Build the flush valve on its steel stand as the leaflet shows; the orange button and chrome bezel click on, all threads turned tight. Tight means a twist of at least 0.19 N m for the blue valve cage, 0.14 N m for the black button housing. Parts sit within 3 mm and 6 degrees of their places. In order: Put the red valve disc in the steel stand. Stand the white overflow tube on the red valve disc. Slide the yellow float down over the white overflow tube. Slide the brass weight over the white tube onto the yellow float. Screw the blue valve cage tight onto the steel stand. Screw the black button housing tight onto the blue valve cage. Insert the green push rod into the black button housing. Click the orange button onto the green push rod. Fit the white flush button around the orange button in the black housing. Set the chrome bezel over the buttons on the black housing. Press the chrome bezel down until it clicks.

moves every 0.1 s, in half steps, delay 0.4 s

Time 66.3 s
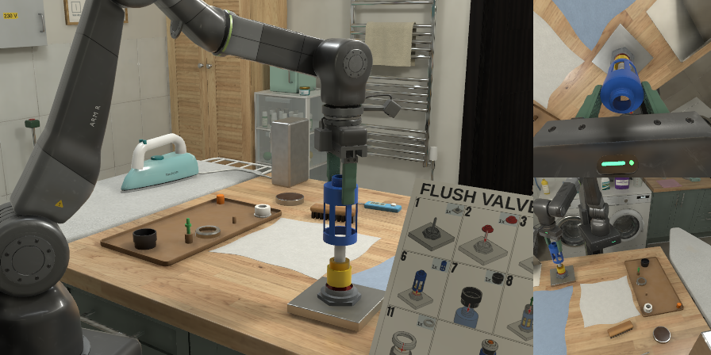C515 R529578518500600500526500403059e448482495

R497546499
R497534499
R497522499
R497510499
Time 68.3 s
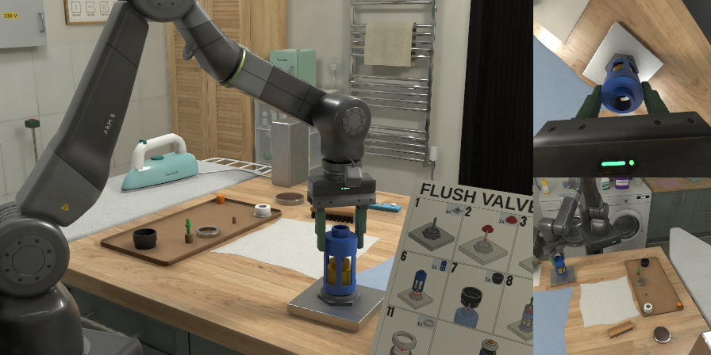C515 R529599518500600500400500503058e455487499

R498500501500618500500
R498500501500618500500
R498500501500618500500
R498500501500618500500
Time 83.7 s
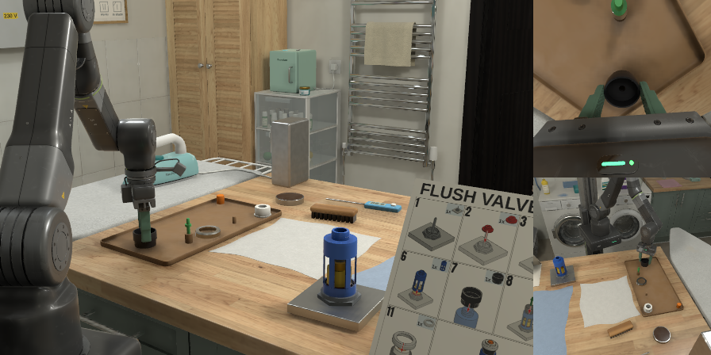C515 R427618595500600500527500404053e408489534

R581462438
R581462438500502500500
R581462438
R580462436
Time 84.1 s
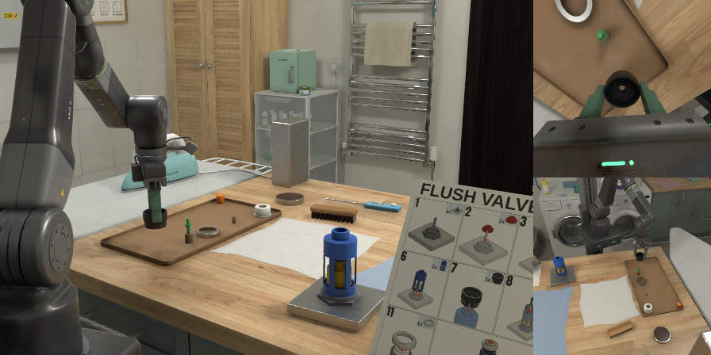C515 R438605586500600500527500404053e414483522

R580462436
R581460438
R581462438
R581462438
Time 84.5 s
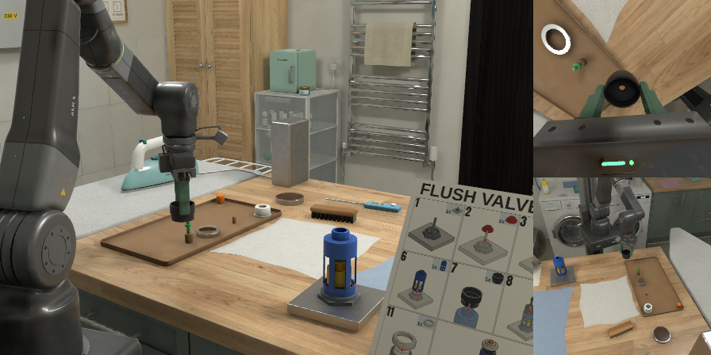C515 R456597573499600501526501404053e419479511

R581462438
R581462438
R581468438
R583472437499502498500
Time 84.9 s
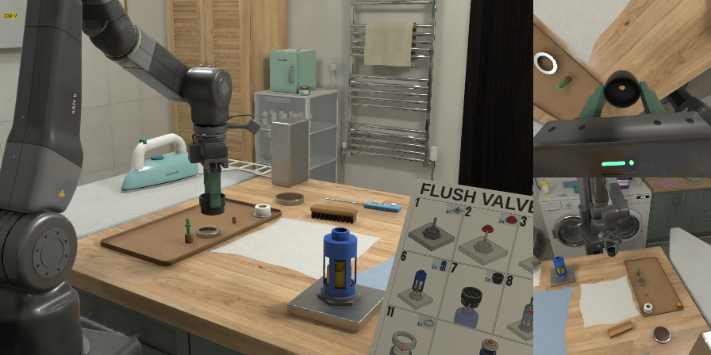C515 R473589560499600500526501404053e423477503

R585476436
R584480434
R584486434
R584490434
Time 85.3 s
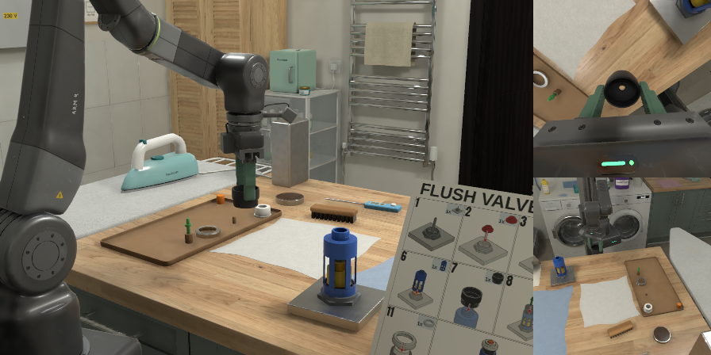C515 R491582547499600501526501404053e428476498

R583496437
R579500438
R569504445
R557508456
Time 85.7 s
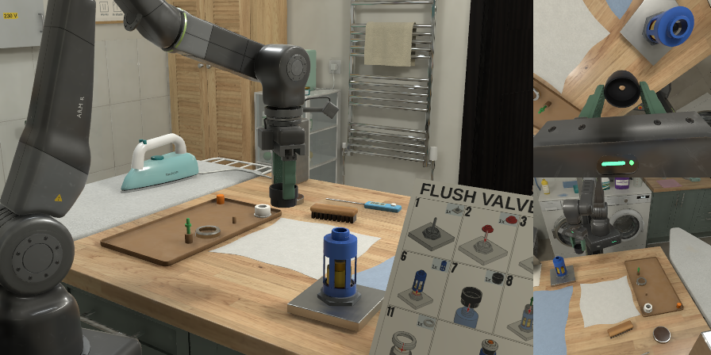C515 R509578533500600501526501403053e436478496

R536516472
R516520486
R505512496
R499504498
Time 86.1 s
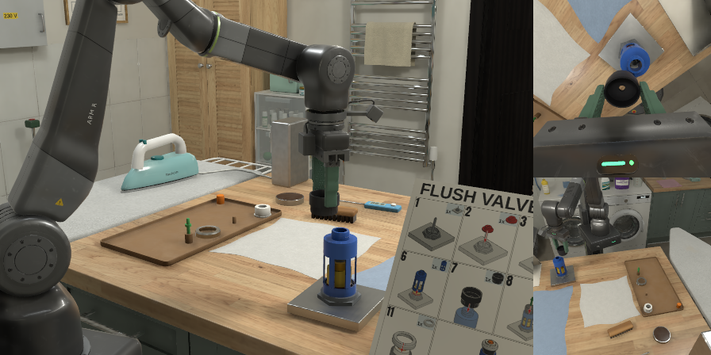C515 R526579521500600500526501403053e446481495

hold
hold
hold
hold
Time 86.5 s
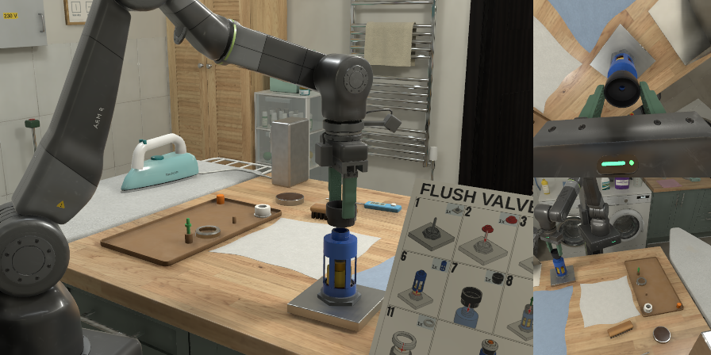C515 R530582518500600500526500403053e449483496

R496498500
R494498501
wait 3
R497506499
R496512497
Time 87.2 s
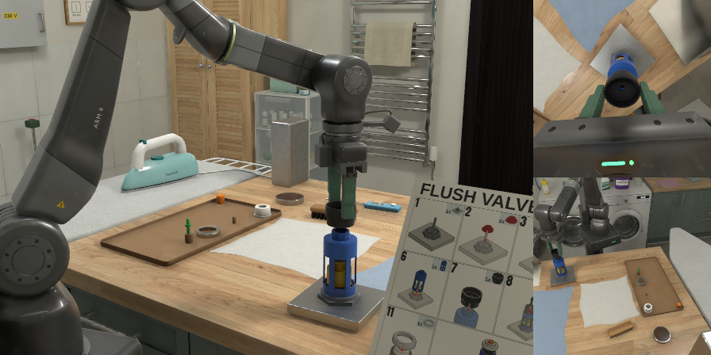C515 R529582518500600500526500403053e449482496

R497516499
R497516499
R497516499
R497514499
hold
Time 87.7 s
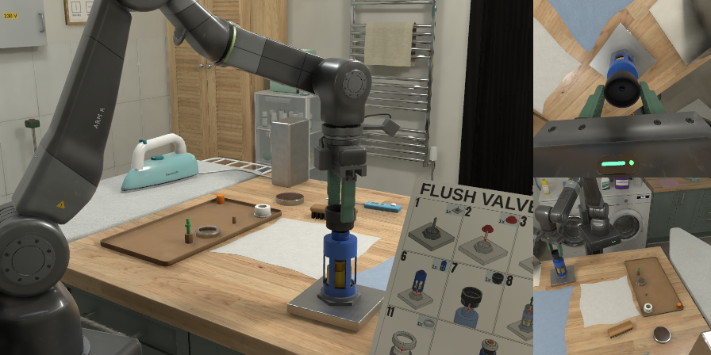C515 R529584518500600500526500403053e449483496

hold
R496502500500538500500
R496502500500578500500
R496502500500604500500
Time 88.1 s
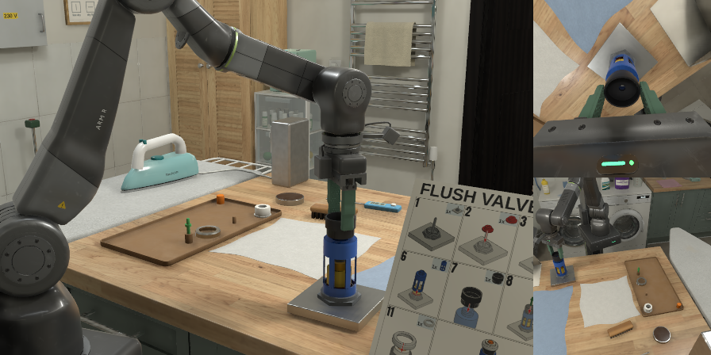C515 R529587518500600500526500403053e451483497

R496502500500614500500
R496502500500618500500
R496502500500618500500
R496502500500618500500
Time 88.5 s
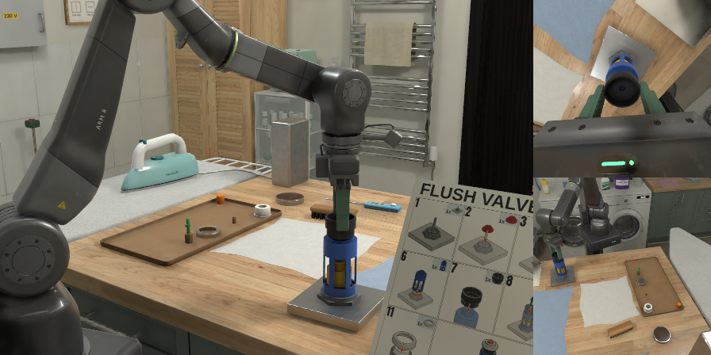C515 R529587518500600500479500402052e451483497

R496502500500618500500
R496502500500620500500
R496502500500620500500
R496502500500618500500
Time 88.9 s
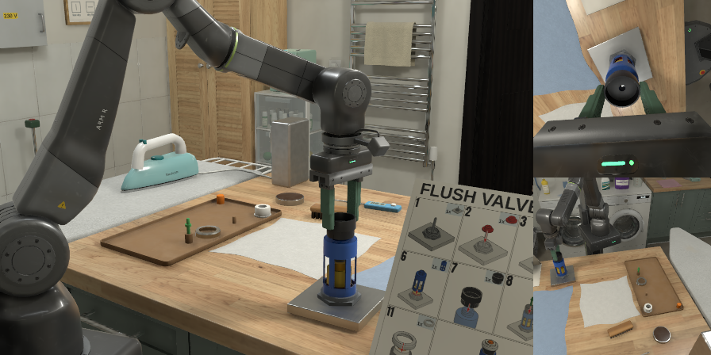C515 R529587518500600500413500451052e451484497

R496502500500618500500
R496502500500620500500
R496502500500620500500
R496502500500618500500
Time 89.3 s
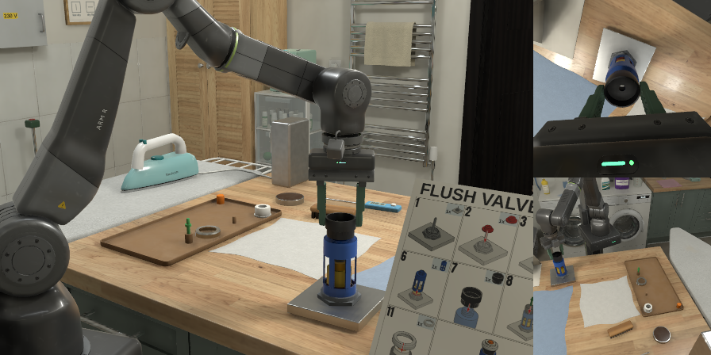C515 R529587518500600500406500535052e451484497

R496502500500618500500
R496502500500618500500
R496502500500620500500
R496502500500620500500
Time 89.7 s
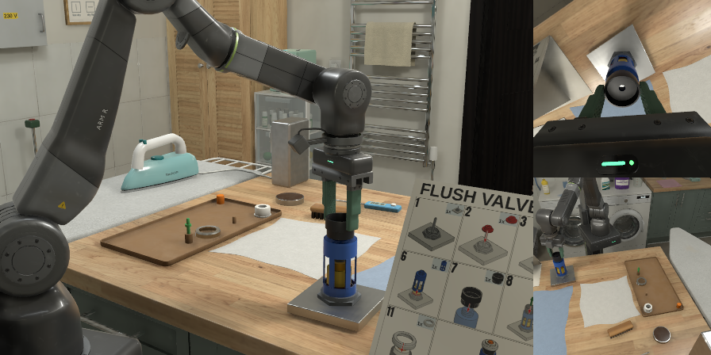C515 R529587518500600500466500594052e451484497

R496502500500618500500
R496502500500618500500
R496502500500620500500
R496502500500620500500
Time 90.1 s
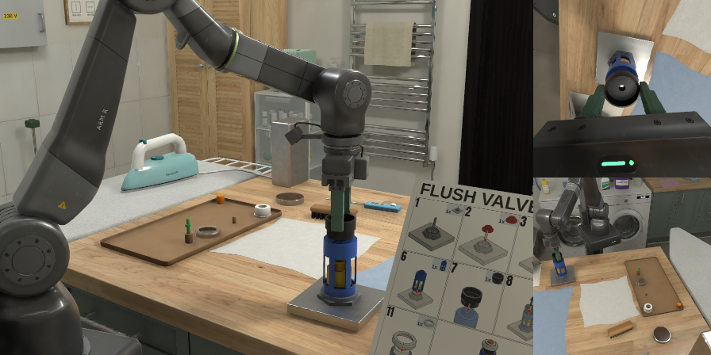C515 R529588518500600500549500587052e451484497

R496502500500618500500
R496502500500618500500
R496502500500618500500
R496502500500610500500
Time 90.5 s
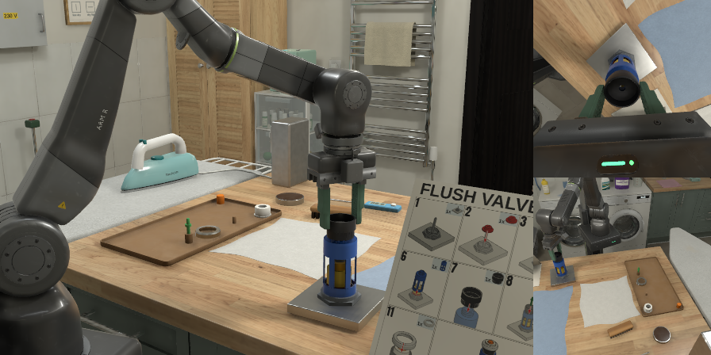C515 R529588518500600500598500519052e451484497

R496502500500594500500
R496502500500558500500
hold
hold
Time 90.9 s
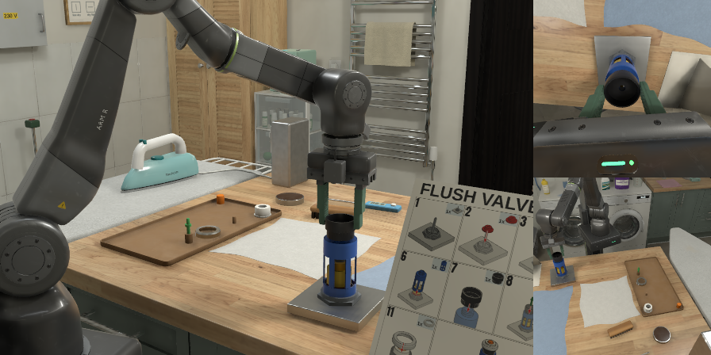C515 R529588518500600500580500440052e451484497

hold
R496502500500500500513
hold
hold
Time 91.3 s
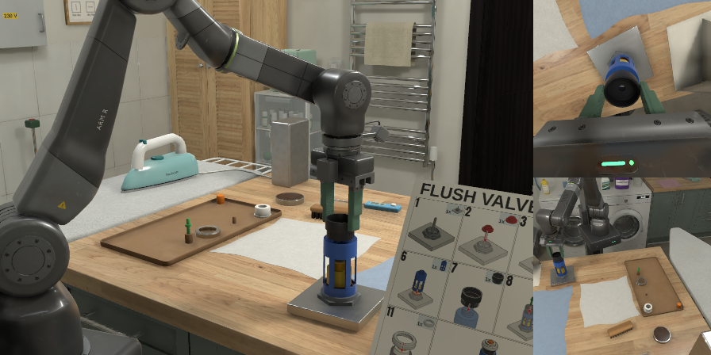C515 R529588518500600500563500422052e451484497

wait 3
R497498499500482500500
R498498501500446500500
R498498501500414500500
R497498499500396500500
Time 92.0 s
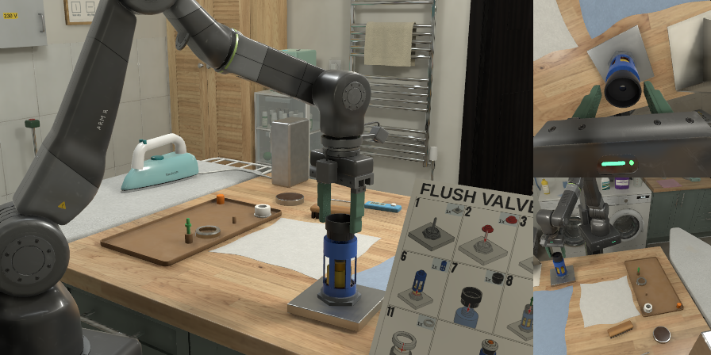C515 R529588518500600500563500422065e451484497

R497498499500390500500
R497498499500388500500
R497498499500388500500
R497498499500386500500
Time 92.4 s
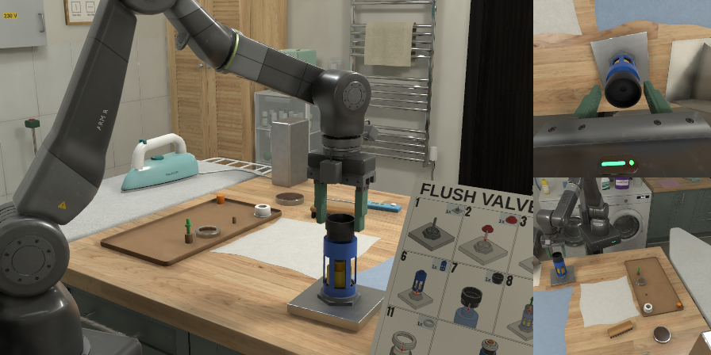C515 R529588518500600500590500457065e451484497

R497498499500386500500
R497498499500388500500
R497498499500388500500
R497498499500386500500
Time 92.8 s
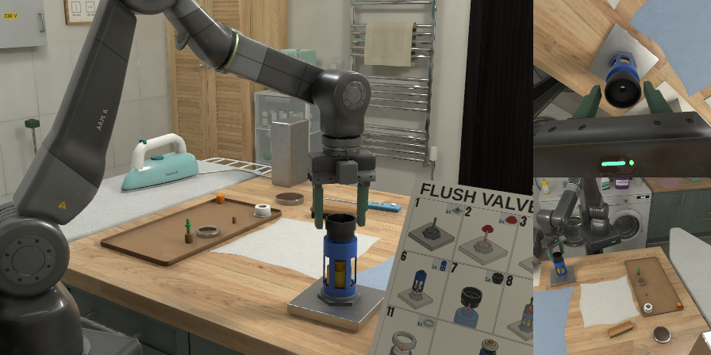C515 R529588518500600500593500537065e451484497

R497500499500386500500
R497500499500388500500
R497498499500388500500
R497498499500388500500
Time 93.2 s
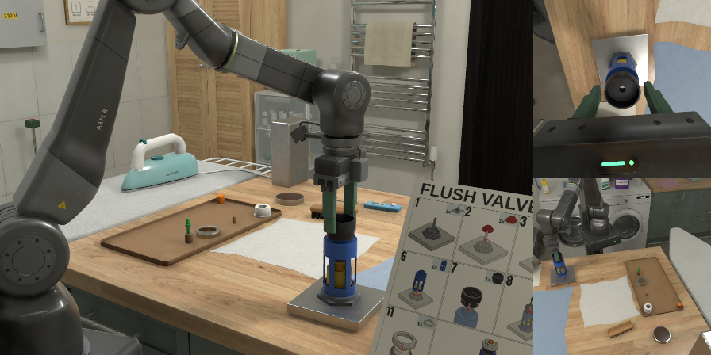C515 R529588518500600500535500594065e451484497

R497498499500392500500
R499498498500400500500
R499498498500426500500
R497500499500464500500
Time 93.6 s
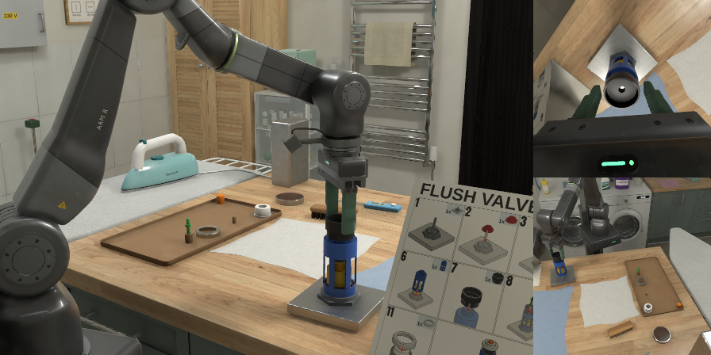C515 R529588518500600500455500589065e451484497

hold
hold
hold
R498498501500502500485
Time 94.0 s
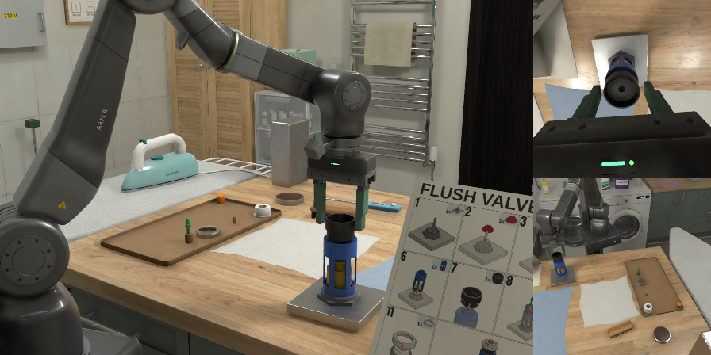C515 R529588518500600500411500546065e451484497

hold
R497498499
hold
hold
hold
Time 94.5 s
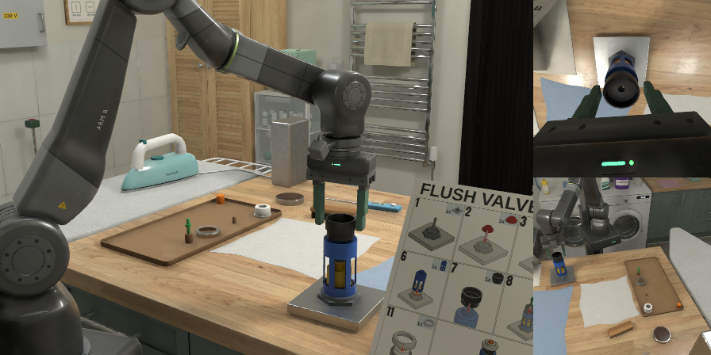C515 R529588518500600500411500546065e451484497

R496498500500518500496
R496498500500554500500
R496498500500586500500
R496498500500604500500
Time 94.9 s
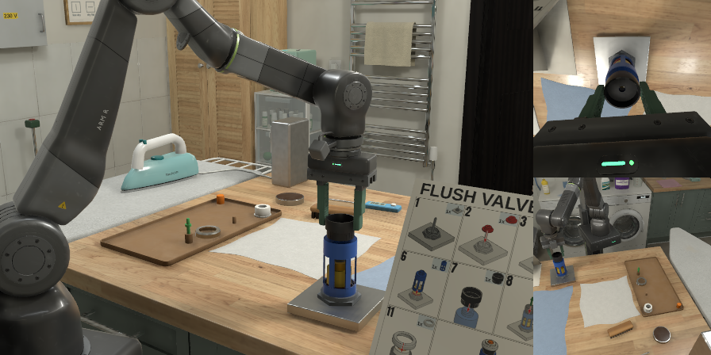C515 R529588518500600500411500546053e451484497

R496498500500612500500
R496498500500614500500
R496498500500614500500
R496498500500614500500
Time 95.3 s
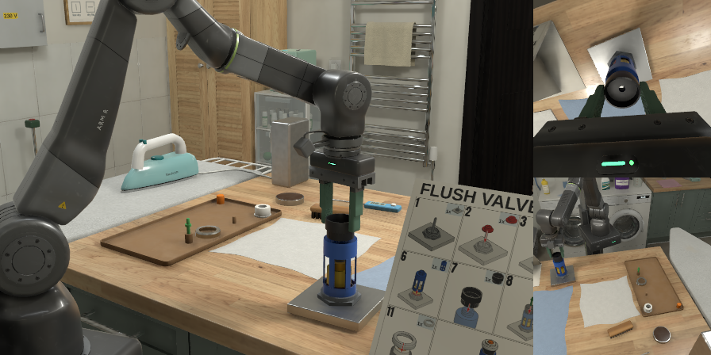C515 R529588518500600500448500585053e451484497

R496498500500614500500
R496498500500614500500
R496498500500614500500
R496498500500614500500
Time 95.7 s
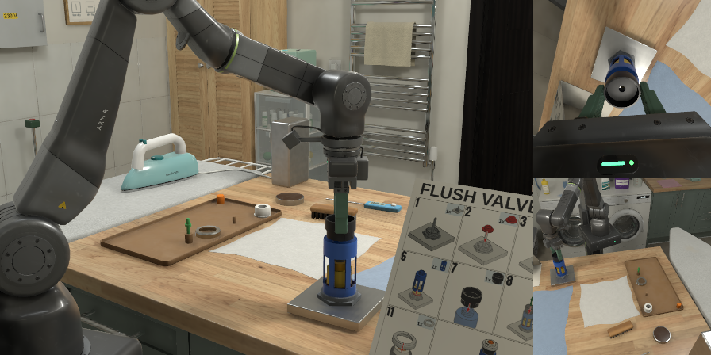C515 R529588518500600500527500596053e451484497

R496498500500614500500
R496498500500614500500
R496498500500614500500
R496498500501616502500
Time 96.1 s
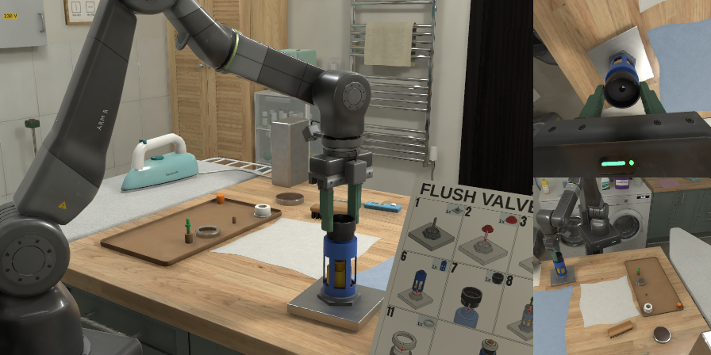C515 R529588518500600500589500545053e451484497

R496498500501610502500
R496498500500600500500
R496498500500574500500
R496498500501538502500
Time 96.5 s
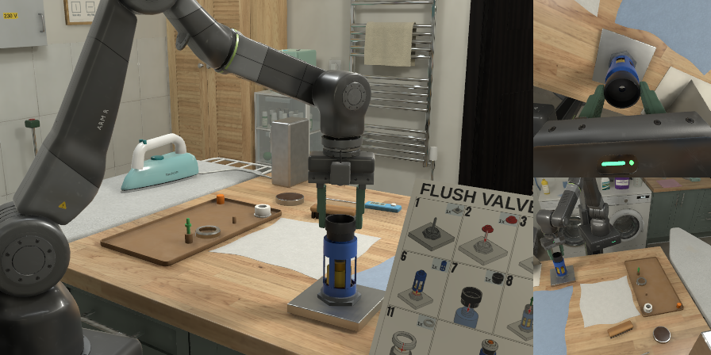C515 R529588518500600500593500464053e451484497

hold
hold
R496498500500500500513
hold
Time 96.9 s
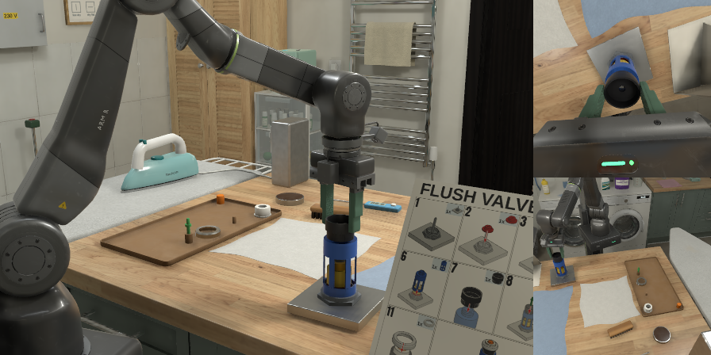C515 R529589518500600500562500422053e451484497

hold
hold
R497498499500494500500
R497498499500462500500
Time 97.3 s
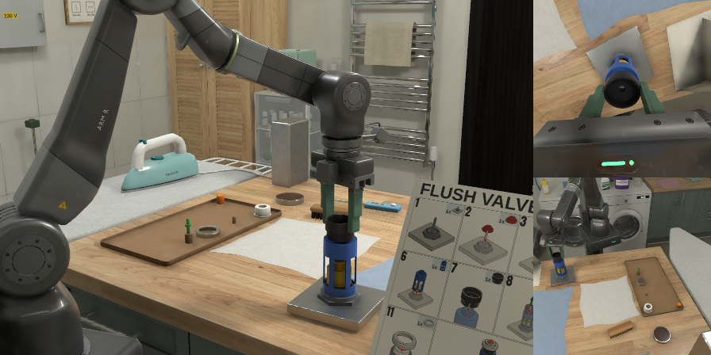C515 R529589518500600500562499421054e451484497

R497500499500428500500
R497500499500404500500
R497498499500392500500
R497498499500388500500
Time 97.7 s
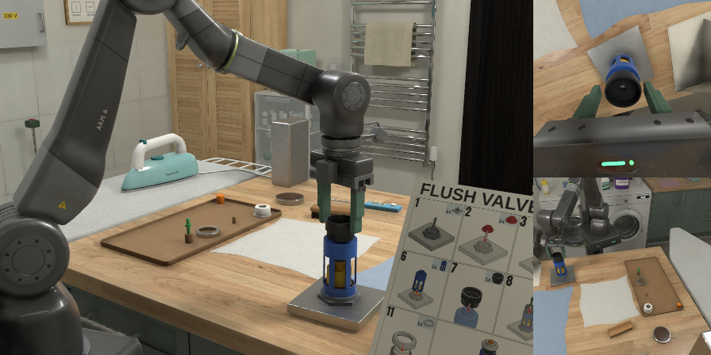C515 R529588518500600500570500429066e451484497

R497498499500388500500
R497498499500386500500
R497498499500386500500
R497498499500386500500
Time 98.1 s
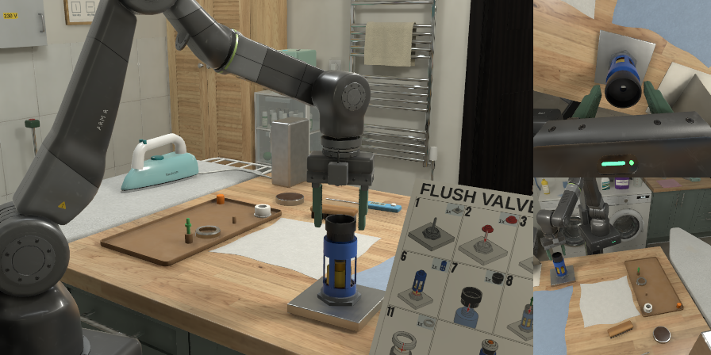C515 R529589518500600500600500496066e451484497

R497498499500388500500
R497498499500388500500
R497498499500386500500
R497498499500386500500
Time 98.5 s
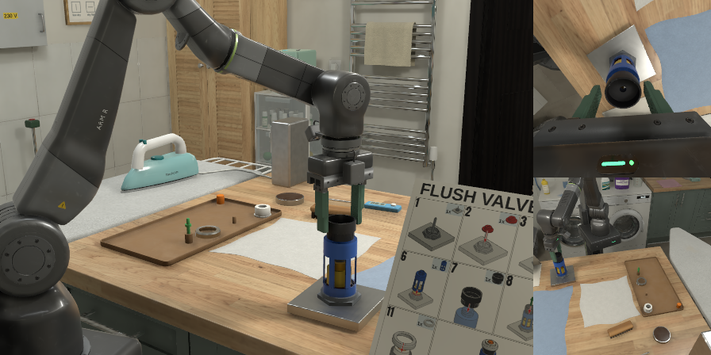C515 R529589518500600500570500572066e451484497

R498498501500388500500
R500498500500388500500
R497500499500388500500
R497500499500396500500
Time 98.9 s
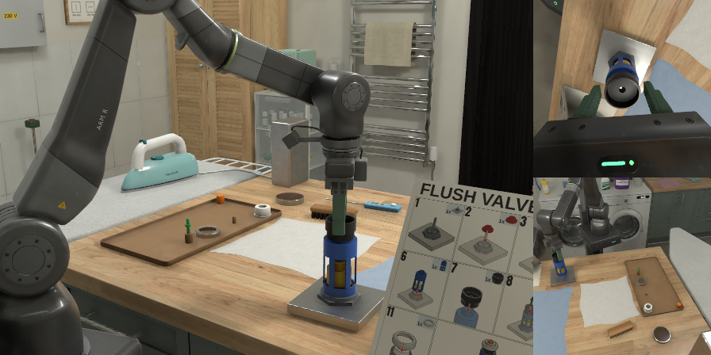C515 R529588518500600500494500600066e451484497

R497498499500410500500
R497498499500446500500
R497498499500480500500
hold
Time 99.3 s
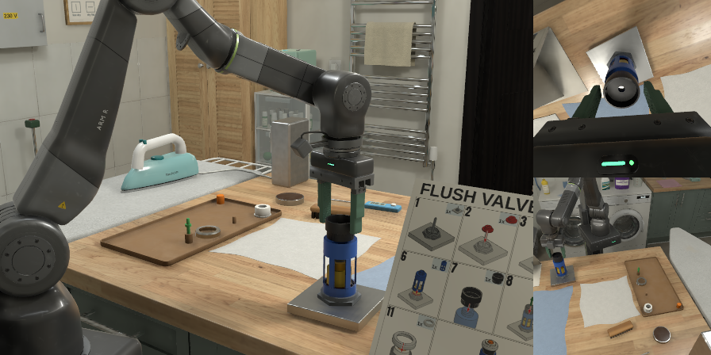C515 R529589518500600500424500565066e451484497

hold
R497500499499500498485
hold
R497498499
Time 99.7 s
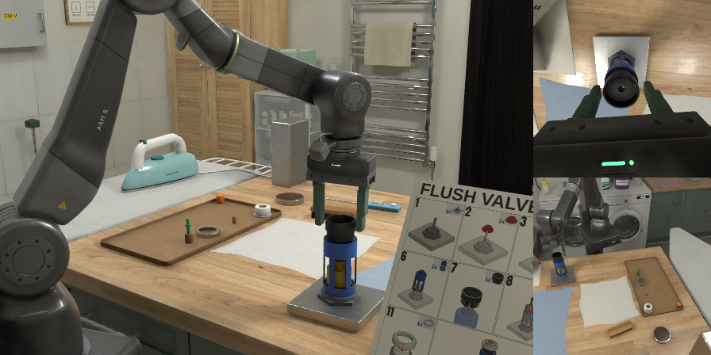C515 R529588518500600500411499545066e451484497

hold
hold
R496498500500500500496
R496498500500506500500
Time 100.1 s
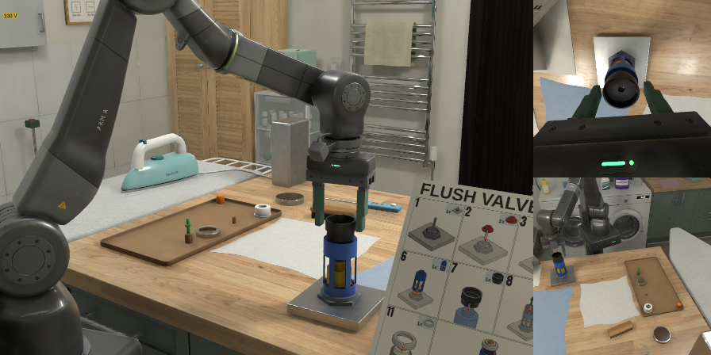C515 R529589518500600500411500545053e451484497

R496498500500538500500
R496498500500574500500
R496498500500598500500
R496498500500610500500
R496498500500614500500
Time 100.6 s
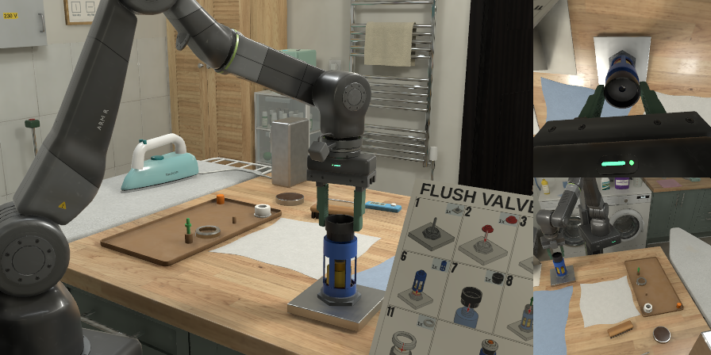C515 R529589518500600500413500549053e451484497

R496498500500614500500
R496498500500616500500
R496498500500616500500
R496498500500616500500
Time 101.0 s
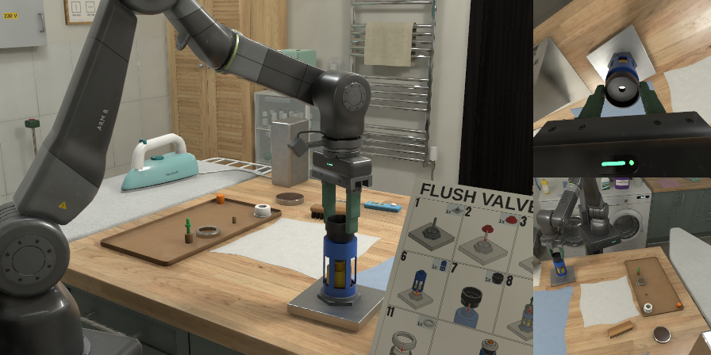C515 R529589518500600500467500594053e451484497

R497498499500616500500
R497498499500616500500
R497498499500616500500
R496498500500614500500
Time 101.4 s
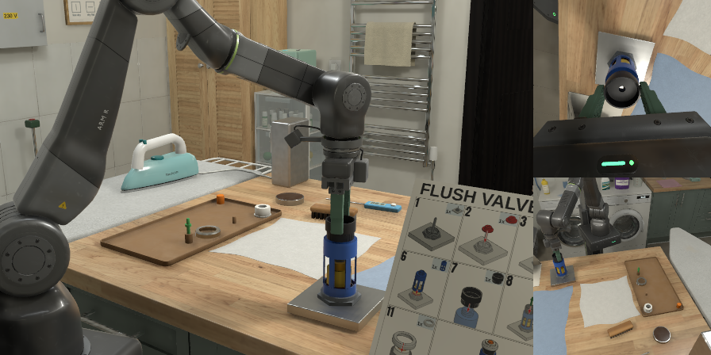C515 R529589518500600500547500588053e451484497

R496498500500612500500
R496498500500604500500
R495498498500594500500
R495498498500576500500
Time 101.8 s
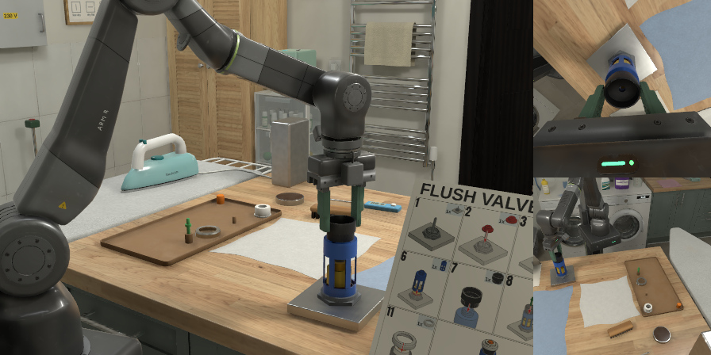C515 R529589518500600500597500523053e451484497

R495498498500554500500
R496498500500532500500
hold
hold
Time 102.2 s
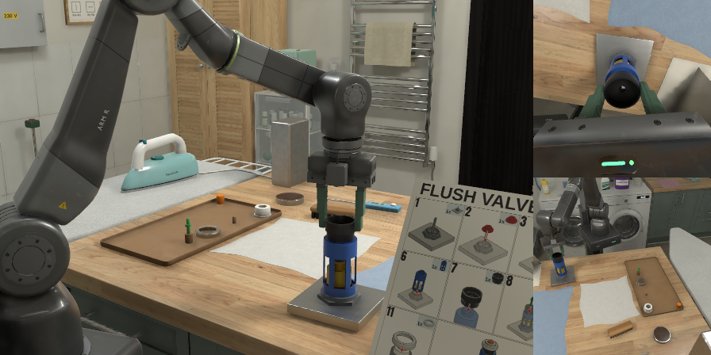C515 R529589518500600500588500453054e451484497

hold
R496498500500516500500
R496498500500528500500
R496498500500526500500
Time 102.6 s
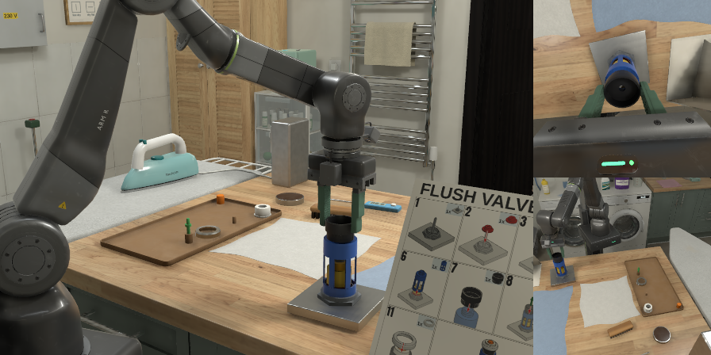C515 R529589518500600500578500438053e451484497

R496498502500518500500
R496498502500510500500
hold
hold
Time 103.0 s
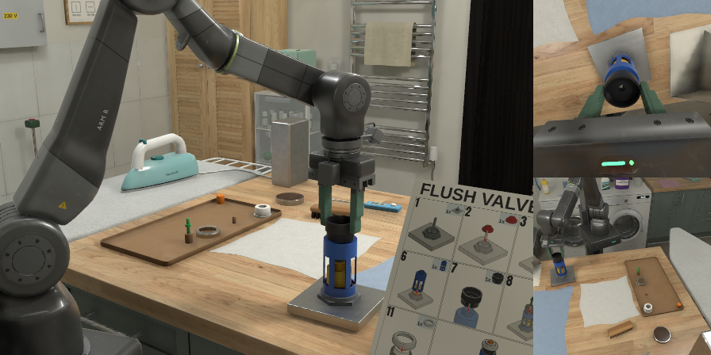C515 R529589518500600500569500428054e451484497

R496498500501500502513
hold
hold
hold
R497498499500500500500
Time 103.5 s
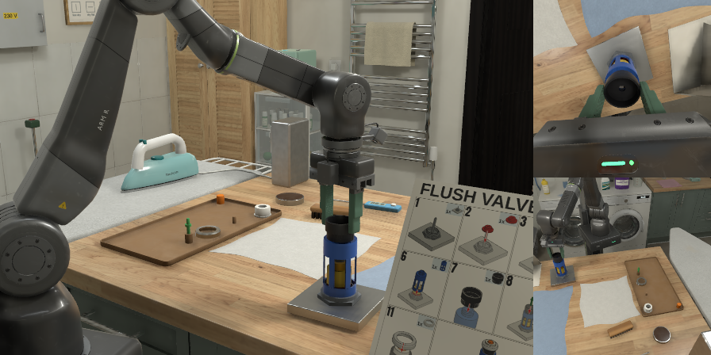C515 R529589518500600500566500425053e451484497

hold
R498500501500496500500
R498500501502472499500
R497498499502444499500
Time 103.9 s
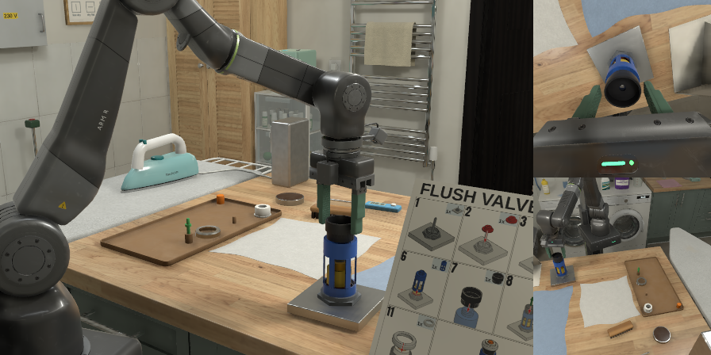C515 R529589518500600500566500425066e451484497

R496498497500430500500
R497498499500434500500
R498498501500458500500
hold
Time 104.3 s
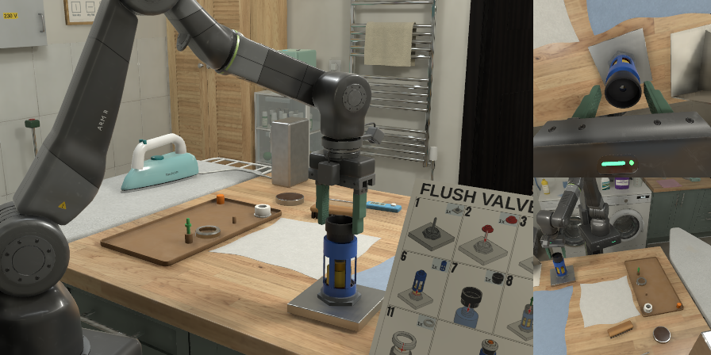C515 R529589518500600500580500440066e451484497

hold
hold
R497500499500500500484
hold
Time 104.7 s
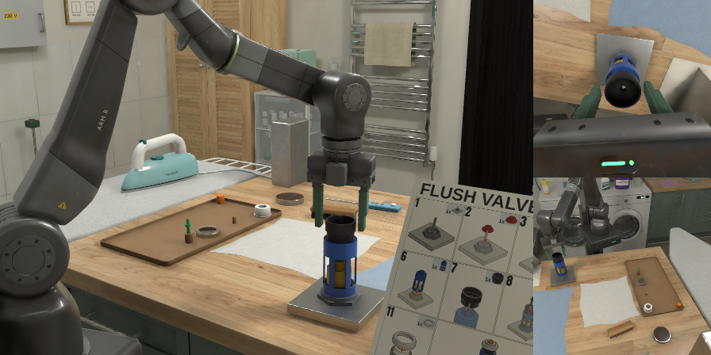C515 R529589518500600500595500468066e451484497

R497498499
hold
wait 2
R496498500500508500496
R496498500500522500500
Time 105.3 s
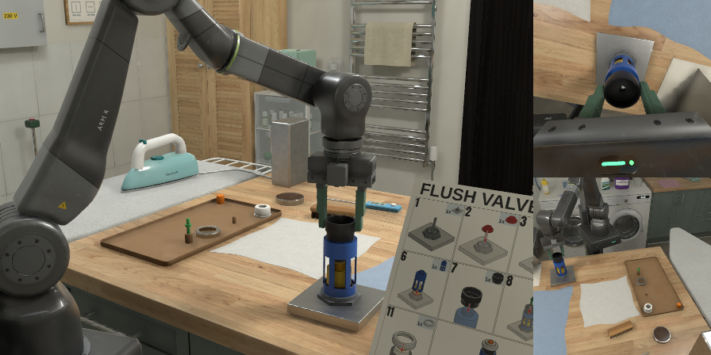C515 R529589518500600500595500468053e451484497

R496498500500528500500
R495498498500524500505
R495498498500516500500
hold
hold
